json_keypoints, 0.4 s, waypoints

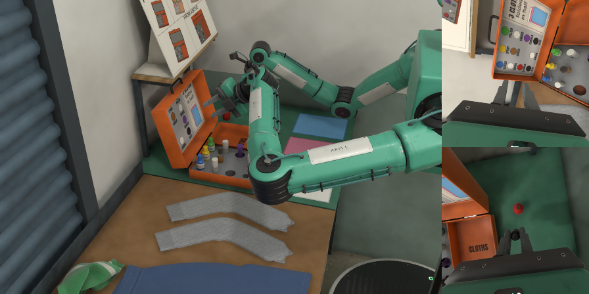R 731 -335 116, 36 0 -93, 1 -100 0, 19. L 719 29 264, 81 -8 -58, -58 -3 -81, 32. Base. Camera 251 1264 999, 28 -78 -55, -95 -32 -3
{"right": {"points": [688.4, -335.6, 228.4, 731.1, -315.8, 116.3, 731.4, -354.9, 116.3]}, "left": {"points": [622.0, 39.4, 333.5, 704.3, 28.5, 243.1, 734.4, 30.1, 285.2]}, "base": [0.0, 0.0, 0.000]}

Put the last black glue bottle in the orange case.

{"right": {"points": [688.4, -335.1, 228.7, 731.1, -317.5, 116.6, 731.4, -352.1, 116.6]}, "left": {"points": [546.2, 169.7, 326.6, 588.1, 146.7, 212.6, 637.7, 149.9, 245.8]}, "base": [0.1, 0.2, 0.000]}
